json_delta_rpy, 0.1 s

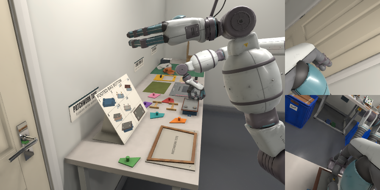R 686 -435 48, 0 -1 -100, -99 16 0, 8, tips 24 37 133, 27 76 135, 8 54 86. L 839 366 588, 89 -45 -9, -43 -88 19, 119, tips 21 14 152, 30 -130 154, 6 -130 154. Base. Camera 672 1017 636, 26 -89 -36, -96 -28 -1

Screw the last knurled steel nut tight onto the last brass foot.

{"right": {"position": {"x": 0.2, "y": 0.3, "z": -0.4}, "rotation": {"roll": 0.1, "pitch": -0.2, "yaw": -7.5}, "grip": 0.00, "middle": {"middle_x": 0.0, "middle_y": -0.1, "middle_z": -1.4}}}
